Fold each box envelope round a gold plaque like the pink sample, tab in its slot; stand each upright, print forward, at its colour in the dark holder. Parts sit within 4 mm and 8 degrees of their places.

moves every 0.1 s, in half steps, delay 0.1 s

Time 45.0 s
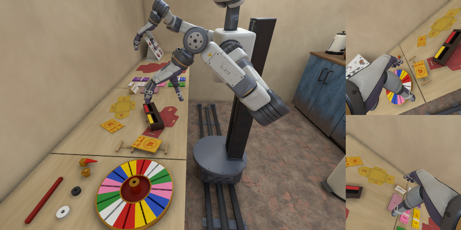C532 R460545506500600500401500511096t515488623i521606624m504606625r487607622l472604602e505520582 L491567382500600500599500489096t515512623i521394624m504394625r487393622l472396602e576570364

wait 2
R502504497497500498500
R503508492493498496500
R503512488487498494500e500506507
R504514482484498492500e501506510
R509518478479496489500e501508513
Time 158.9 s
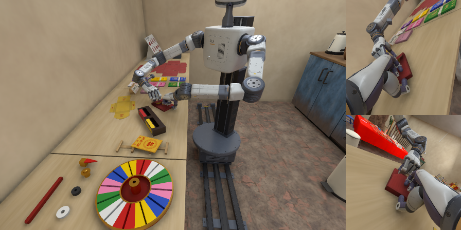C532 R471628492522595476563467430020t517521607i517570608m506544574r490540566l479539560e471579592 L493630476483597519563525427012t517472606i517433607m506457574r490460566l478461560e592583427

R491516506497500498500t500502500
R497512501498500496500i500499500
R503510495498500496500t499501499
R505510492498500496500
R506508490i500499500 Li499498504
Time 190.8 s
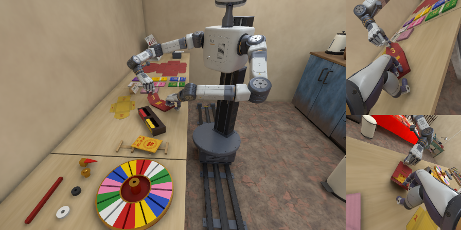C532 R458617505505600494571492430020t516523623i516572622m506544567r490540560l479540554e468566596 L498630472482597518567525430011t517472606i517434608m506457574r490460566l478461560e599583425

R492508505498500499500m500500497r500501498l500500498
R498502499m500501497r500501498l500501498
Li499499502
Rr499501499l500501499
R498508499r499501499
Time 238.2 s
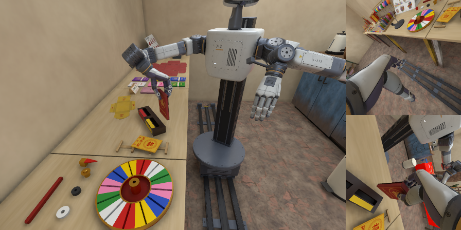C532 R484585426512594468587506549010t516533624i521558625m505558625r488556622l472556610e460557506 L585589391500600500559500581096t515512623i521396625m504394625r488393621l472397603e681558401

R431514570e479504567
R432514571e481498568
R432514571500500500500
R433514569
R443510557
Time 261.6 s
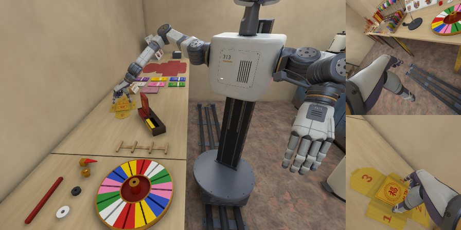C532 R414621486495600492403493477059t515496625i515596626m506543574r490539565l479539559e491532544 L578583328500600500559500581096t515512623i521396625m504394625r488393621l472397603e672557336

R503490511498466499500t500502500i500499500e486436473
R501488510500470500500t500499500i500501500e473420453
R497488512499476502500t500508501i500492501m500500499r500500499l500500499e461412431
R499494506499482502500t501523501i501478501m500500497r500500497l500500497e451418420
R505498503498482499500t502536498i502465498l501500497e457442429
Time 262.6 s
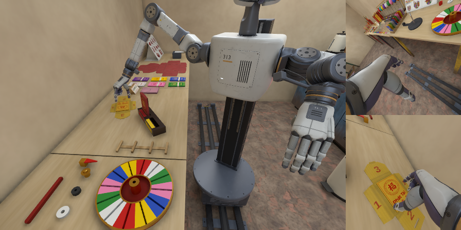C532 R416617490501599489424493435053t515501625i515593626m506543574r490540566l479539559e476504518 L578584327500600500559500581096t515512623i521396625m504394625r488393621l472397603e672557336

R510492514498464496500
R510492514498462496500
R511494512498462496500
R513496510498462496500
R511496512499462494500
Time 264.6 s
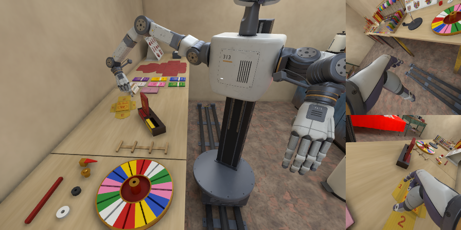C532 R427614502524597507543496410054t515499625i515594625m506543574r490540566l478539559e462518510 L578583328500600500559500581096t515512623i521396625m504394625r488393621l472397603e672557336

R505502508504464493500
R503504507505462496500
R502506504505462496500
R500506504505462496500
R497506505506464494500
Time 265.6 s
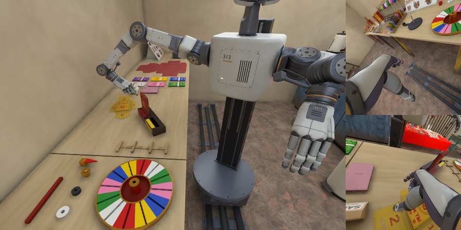C532 R426616505520593531587497451054t515499625i515594625m506543574r490540566l478539559e456524502 L578583328500600500559500581096t515512623i521396625m504394625r488393621l472397603e672557336

R485510502507464500500
R483512504507462500500
R479512503508462498500
R476512501508462498500
R471514501507464500500
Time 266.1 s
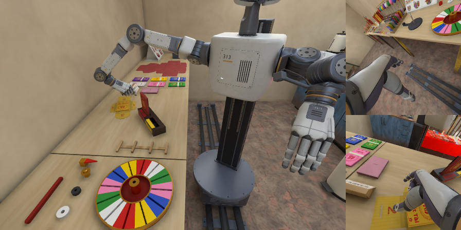C532 R421619507509590542598498482054t515499625i515594625m506543574r490540566l478539559e453527495 L578583328500600500559500581096t515512623i521396625m504394625r488393621l472397603e672557336

R468514502508462503500
R466514502508462503500
R462516500508462503500
R469514500506472501500
R484506499
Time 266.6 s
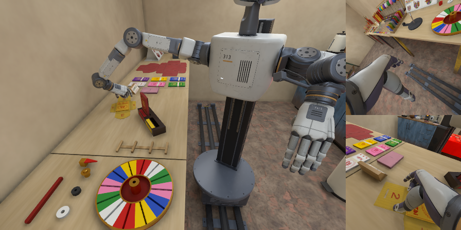C532 R412623507492587549599500516054t515499625i515594625m506543574r490540566l478539559e450530484 L578584327500600500559500581096t515512623i521396625m504394625r488393621l472397603e672557336

R496502500502496501500
hold
R500500500
R500502500
R501516503
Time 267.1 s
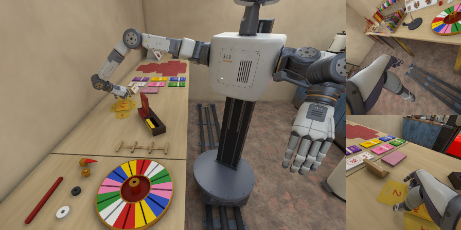C532 R411623507491587549598500518054t515499625i515594625m506543574r490540566l479539559e450530483 L578583328500600500559500581096t515512623i521396625m504394625r488393621l472397603e672557336

R501532503
R501532503
R499522502
R500510500
hold
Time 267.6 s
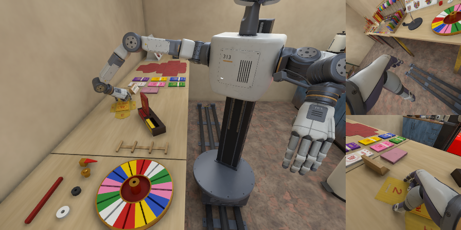C532 R411628507490586549598500518054t517499625i516594625m506543574r490540566l478539559e449534482 L578584327499600501559500581096t515512623i521396625m504394625r488393621l472397603e672557336

Rt497501500i499500500
Rt497501499
R501508503498500499500
Rt496501499
hold
Rt498507498i499495498
R501510503t498508495
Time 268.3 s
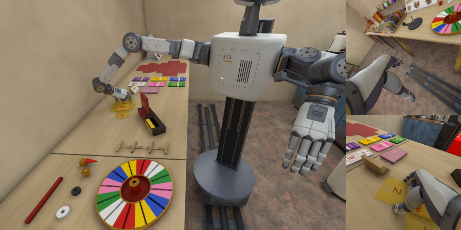C532 R411628507491587549598500518055t517499624i516594625m506543574r490540566l478539559e449534482 L578584327500600501559500581096t515512623i521396625m504394625r488393621l472397603e672557336

R499512502t498509493i499493496
Ri500492493
Rt500504500i500492498
R500506500t500507503i500486500m500500498r500501499l500500499
Rt499510503i501481502m500500497r500500497l501500497
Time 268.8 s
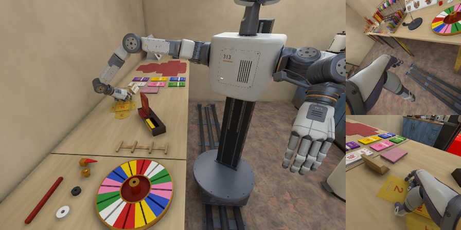C532 R411629507491587549598500518048t517506618i515594619m506543574r490540566l478539559e449535482 L578584327500600500559500581096t515512623i521396625m504394625r488393621l472397603e672557336

Rt498511502m500500497
Rm500500497r500500497
Rm500500497r500500497l501501498
hold
Rt496510499m500500497r500500497l500500498
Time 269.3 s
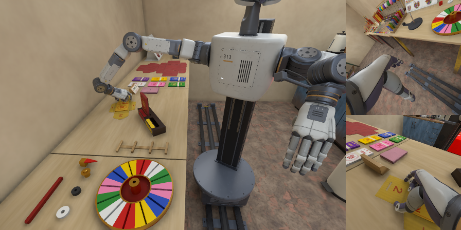C532 R411628507490587549598501519046t518507622i516593621m506543569r491540561l479540556e449534482 L578584327499600501559500581096t515512623i521396625m504394625r488393621l472397603e672557336

R498504503m500500497r500500497l500500498
R501500503
R507500497499510497500t496509498m500500497r499501497l500501498
R519500488499520497500
R534500483501530498500
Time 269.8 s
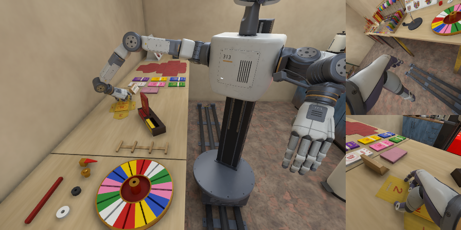C532 R412628507492587549599501515045t517507623i515592621m506544565r490540558l479540553e449534483 L578583328500600500559500581096t515512623i521396625m504394625r488393621l472397603e672557336

R543502484501534498500m500501498r500501499l500501499
R550502489499538497500
R553502491499538497500e506488520
R557502496499538497500r500502499e509484527
R559502499501538498500e512484538
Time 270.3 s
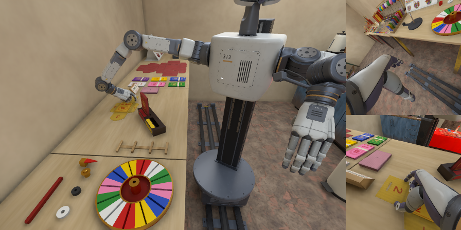C532 R422628503506587549599501488046t517507623i515592621m506544563r490541557l478541552e450532487 L578583328500600500559500581096t515512623i521396625m504394625r488393621l472397603e672557336

R560502502499538497500e515484545
R562502503499538497500
R562502503498538499500
R562502503498538499500
R562502503499538497500
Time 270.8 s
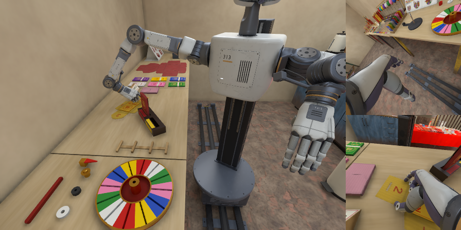C532 R438628503521587545590500457046t516507623i515593621m506545563r490543556l478542551e454527496 L578583328500600500559500581096t515512623i521396625m504394625r488393621l472397603e672557336

R562502503501538498500
R560502502501538498500
R558502501498538499500
R555502499498538499500
R554502496498538499500
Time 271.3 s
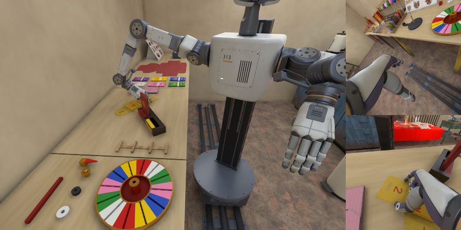C532 R453628503535587536571500430046t516508623i515593621m506545563r490543556l478542551e458520502 L578584327500600501559500581096t515512623i521396625m504394625r488393621l472397603e672557336

R553502495498536499500
R551502494498536499500
R547502492498538499500
R544502490500538500500
R543502487500538500500
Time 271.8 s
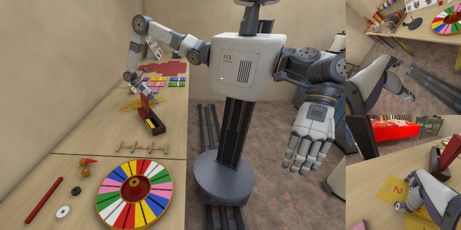C532 R467628501545587523545500411046t516508623i515593621m506545563r490543556l478542551e462514505 L578584327500600500559500581096t515512623i521396625m504394625r488393621l472397603e672557336

R542502486498536499500
R539502482498536499500
R536502480498536499500
R533502478498538499500
R531502477498538499500
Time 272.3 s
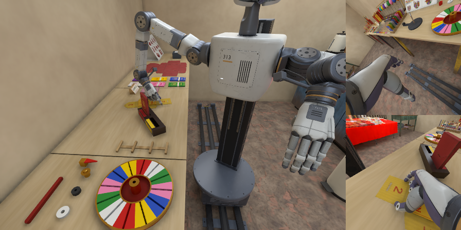C532 R478628495550586506511500401046t516508623i515593621m506545563r490543556l478542551e466510509 L578583328500600500559500581096t515512623i521396625m504394625r488393621l472397603e672557336

R530502474500536500500
R530502471500536500500
R526502469497538501500t499510498m500501500
R525502468497538501500
R523502467499536502500
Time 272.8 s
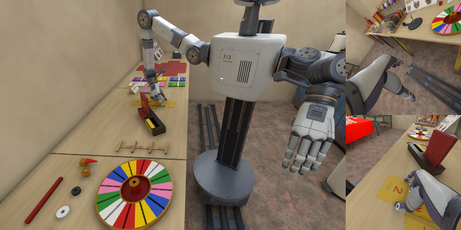C532 R484628489550586491482501402046t516508623i515593621m506545563r490543556l478542551e469508512 L578584327500600500559500581096t515512623i521396625m504394625r488393621l472397603e672557336

R522502464500536500500
R520502461498538499500
R518500459497538501500
R515500460499538502500
R517502458499538502500
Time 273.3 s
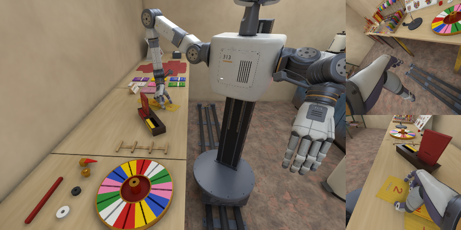C532 R489628479544586476451500413046t516508623i515593621m506545563r490543556l478542551e473508518 L578584327500600500559500581096t515512623i521396625m504394625r488393621l472397603e672557336

R517502458499536502500
R517502458499536502500
R512502465500530500500
R509502475500522500500
R504502486
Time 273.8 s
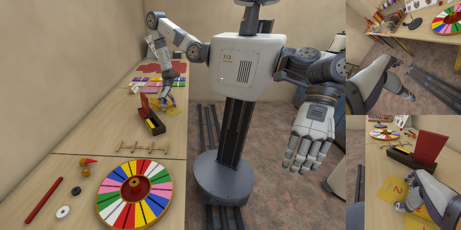C532 R493628468534586463426501433046t517508623i515593621m506545563r490543556l478542551e478512527 L578583328500600500559500581096t515512623i521396625m504394625r488393621l472397603e672557336

hold
hold
hold
R497498501t499505499i500491500
R497496501t499500500i500501500
R500494500t501498501i500503503
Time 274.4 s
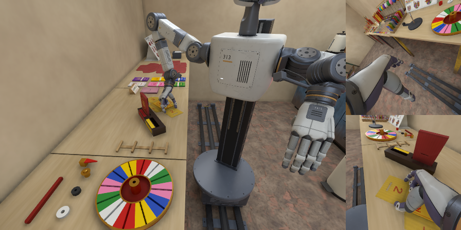C532 R493628467533586462424500435046t516508623i515593621m506545563r490543556l478542551e478512527 L578583328500600500559500581096t515512623i521396625m504394625r488393621l472397603e672557336

R500492500t501495501i501505503
R499488502t500493502i500506503m500499503r500499502l500499502
R499482502t499493501i500502501m500499506r500497503l500499504
R500474500t498495500i499499501r500498506l500499503
R500478500i500497501m500500506r500499504l501498503
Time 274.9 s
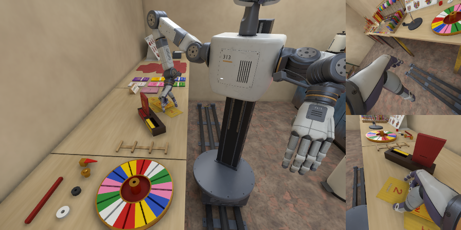C532 R493625467532587462424500435056t516501625i515599625m506544565r490542558l478541553e480510527 L577583328500600500559500581096t515512623i521396625m504394625r488393621l472397603e672557336

R497488501m500500505l501498503
Rt500499500m500499505r500500502l501499503
Ri500499500r500500502
Rl500500502
Rr500500502
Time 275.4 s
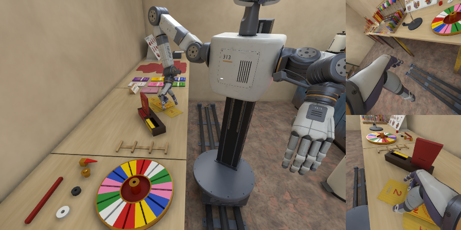C532 R493622467532587462424500435057t515498624i515596626m506543574r490541564l479539559e482506526 L578583328500600500559500581096t515512623i521396625m504394625r488393621l472397603e672557336

Rr500500502l500500502
hold
Rr500500502
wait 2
R486476519
R469450538
R462436549500502500500
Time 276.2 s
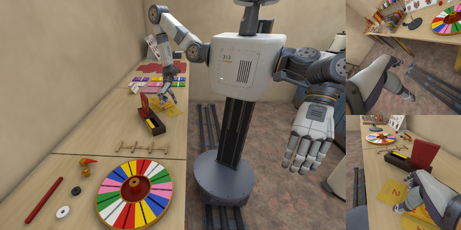C532 R491619469532586462424500435057t515498624i515596625m506543574r490540566l479539560e483504525 L577583328500600500559500581096t515512623i521396625m504394625r488393621l472397603e672557336

R466440543
R478462528498500499500
hold
hold
R500500500
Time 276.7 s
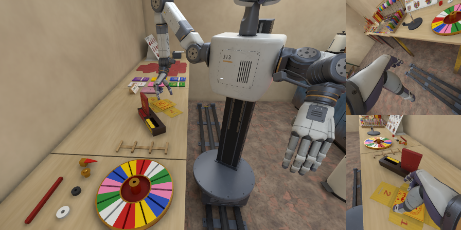C532 R485610477533586461424500436057t515498624i515596625m506543574r490540566l479539560e488489515 L577583328500600500559500581096t515512623i521396625m504394625r488393621l472397603e672557336

hold
B498499499
B492496497
B484491494
B476486491
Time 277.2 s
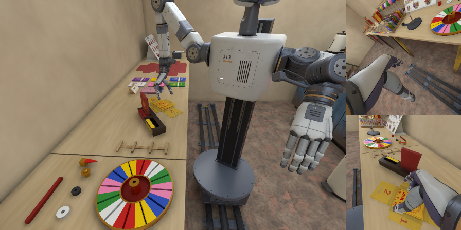C532 R486609479532586461423500436057t515498624i515596625m506543574r490540566l479539560e489489517 L577584329500600501559499581096t515512623i521396625m504394625r488393621l472397603e672557337

B468481487
B461476484
B456473482
B452470481
B448466479
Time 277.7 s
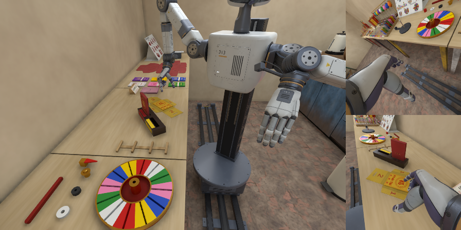C532 R491609513530586459419500441057t515498624i515596625m506543574r490540566l479539560e496489552 L572584358500600501564500577096t515512623i521396625m504394625r488393621l472397603e667557360

B446464478
B445462477
B445460477
B446459477
B449460478
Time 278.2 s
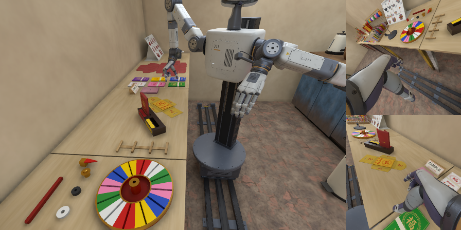C532 R498609559526586456414500449057t515498624i515596625m506543574r490540566l479539560e507489597 L565583397500600501571500571096t515512623i521396625m504394625r488393621l472397603e660557391

B453462479
B457464480
B463468483
B469472485
B474476488
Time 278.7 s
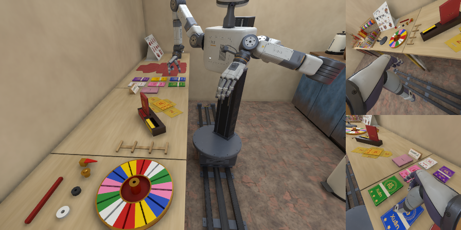C532 R504610595523586454411500455057t515498624i515596625m506543574r490540566l479539560e516489632 L560583429500600500576500566096t515512623i521396625m504394625r488393621l472397603e654557416

B480482491
B488489494
B495495497
hold
hold
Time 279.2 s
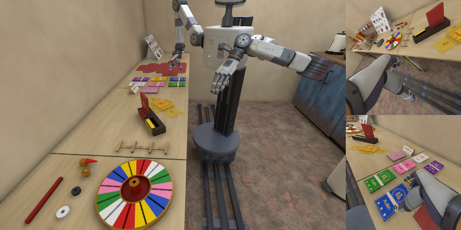C532 R506610605522586454410500457057t515498624i515596625m506543574r490540566l479539560e518489642 L558583438500600500577500564096t515512623i521396625m504394625r488393621l472397603e652557423

hold
hold
hold
hold
hold
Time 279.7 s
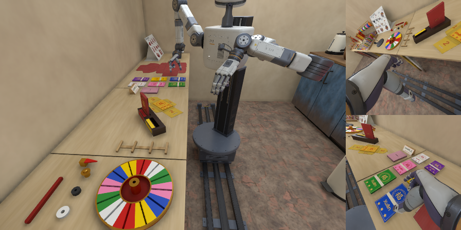C532 R506610605522586454410500457057t515498624i515596625m506543574r490540566l479539560e518489642 L558583438500600500577500564096t515512623i521396625m504394625r488393621l472397603e652557422

R470480491
R442460483
R427448478
R425448477
R425450477e509468459
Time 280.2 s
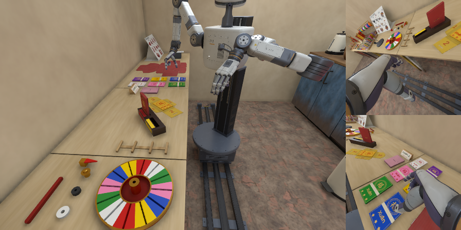C532 R493600601522586455410500456057t515498624i515596625m506543574r490540566l479539560e519482632 L558584437500600501577500564096t515512623i521396625m504394625r488393621l472397603e652557423

R431454478e542484505
R455468486e547498527
Re528504522
hold
hold
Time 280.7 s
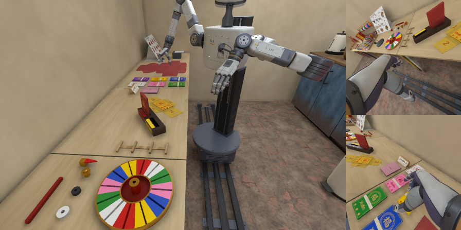C532 R483594598522586454410500456057t515498624i515596625m506543574r490540566l479539560e525480634 L558583438500600500577500564096t515512623i521396625m504394625r488393621l472397603e652557423

hold
R500500500
hold
R500502500
R500508496499498497500e498508511
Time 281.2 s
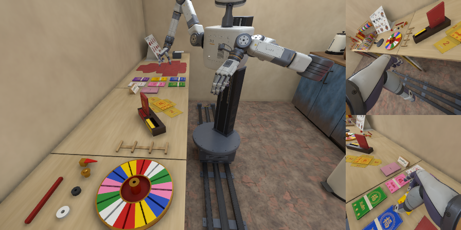C532 R483594598522586454410500457057t515498624i515596625m506543574r490540566l479539560e525480634 L558583438500600501577500564096t515512623i521396625m504394625r488393621l472397603e652557423

R501514491500496496500e497516520
R500520486499494494500e494524529
R498528480499492494500e490534539
R495534474501490494500e488544546
R488536467502490497500e484554552
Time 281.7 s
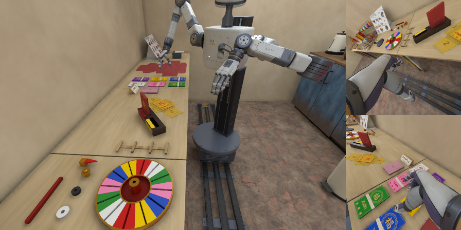C532 R483599595528585455412503452057t515498624i515596625m506543574r490540566l479539560e524485639 L558584437500600501577500564096t515512623i521396625m504394625r488393621l472397603e652557423

R479538458503490499500e479564556
R470536450502490504500e475576555
R455532439501492510500e470586552
R441522425498494518500e466596547
R427510412494500525500e460604538
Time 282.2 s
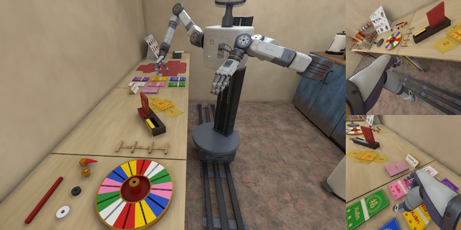C532 R476608582529586459416502445057t515498624i515596625m506543574r490540566l479539560e518502653 L558584438500600501577500564096t515512623i521396625m504394625r488393621l472397603e652557423

R426498400490504527500
R440496392489508526500e449612518
R460500390492510524500e445616506
R477502394498510522500e441612489
R491502400506510520500e440606479
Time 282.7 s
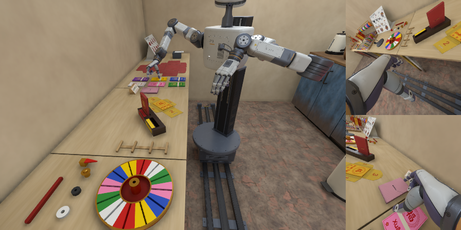C532 R460608554506588452416479450057t515498624i515596625m506543574r490540566l479539560e503534658 L558583438500600500577500564096t515512623i521396625m504394625r488393621l472397603e652557423

R501498408510508518500
R511492415513506517500
R516488421514504516500
R523484429517502515500e444566439
R526480436517500515500e447554434
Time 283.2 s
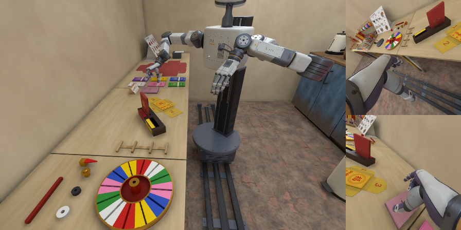C532 R462606533491592462417472451057t515498624i515596625m506543574r490540566l479539560e488555646 L558584438500600500577500564096t515512623i521396625m504394625r488393621l472397603e652557423

R528476444517498515500e452542430
R530474452518498513500e456536435
R531474462516498512500e463528435
R529474469514498511500e467520439
R525478475513498510500
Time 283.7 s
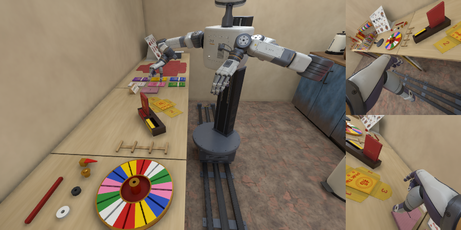C532 R469600522481595474422470446057t515498624i515596625m506543574r490540566l479539560e477563629 L558584437500600500577500564096t515512623i521396625m504394625r488393621l472397603e652557423

R522480480513498510500
R517484487509498508500
R513488491507498504500
R508492495503498502500
hold
